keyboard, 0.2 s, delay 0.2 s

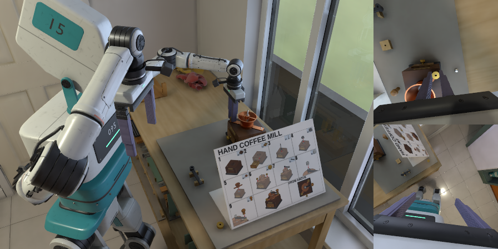R -141 517 659, 0 100 0, -28 0 -96, 128. L 178 876 1224, 0 100 0, -30 0 95, 22. Base. Camera 1001, -3 60 80, 100 4 0

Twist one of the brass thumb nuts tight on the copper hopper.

L> e1 z15
